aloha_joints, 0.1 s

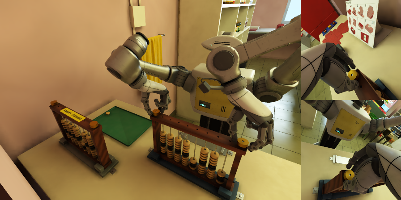R joints 106 54 -66 85 151 -105 -78, 534 -121 244, 0 1 -100, -86 51 0, 31, tips 15 27 134, 26 74 135, 6 74 136, -11 44 71. L joints 147 51 -119 114 120 -95 144, 539 182 244, 0 -1 -100, -20 -98 1, 31, tips 15 -27 135, 25 -74 136, 7 -74 136, -11 -44 71. Torso joints 496. Base. Camera 947 169 577, -69 -52 -49, -58 82 -6
[2.574, 0.885, -2.081, 1.988, 2.102, -1.659, 2.520, 0.30, 0.015, -0.027, 0.135, 0.025, -0.074, 0.136, 0.007, -0.074, 0.136, -0.011, -0.044, 0.071, 1.847, 0.942, -1.150, 1.485, 2.633, -1.836, -1.369, 0.30, 0.015, 0.027, 0.134, 0.026, 0.074, 0.135, 0.006, 0.074, 0.136, -0.011, 0.044, 0.071, 0.496, 0.000, 0.000, 0.000]

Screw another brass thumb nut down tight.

[2.574, 0.881, -2.081, 1.984, 2.105, -1.667, 2.515, 0.27, 0.016, -0.030, 0.135, 0.025, -0.072, 0.136, 0.007, -0.073, 0.136, -0.011, -0.043, 0.071, 1.847, 0.939, -1.151, 1.481, 2.635, -1.841, -1.369, 0.29, 0.015, 0.028, 0.134, 0.026, 0.074, 0.135, 0.006, 0.074, 0.136, -0.011, 0.044, 0.071, 0.496, 0.000, 0.000, 0.000]
